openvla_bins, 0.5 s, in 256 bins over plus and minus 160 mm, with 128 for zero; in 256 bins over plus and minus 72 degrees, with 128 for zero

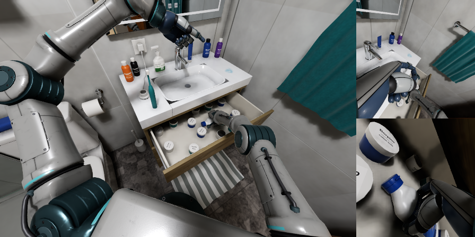R 269 16 914, 32 47 82, -33 -76 56, 74, tips 14 2 123, 22 91 122, 4 90 124, -12 87 120, -28 85 105. L 66 -256 406, 73 68 10, -35 50 -79, 0, tips 33 -78 95, 29 -111 115, 5 -29 74, -8 -26 68, -19 -28 64. Camera 1323, 0 -62 -79

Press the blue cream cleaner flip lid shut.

128 128 128 128 128 128 255 129 102 128 128 146 124 128 145 127 128 144 128 128 139 124 128 128 128 128 128 128 0 128 128 128 128 128 128 128 128 128 128 128 128 128 128 128
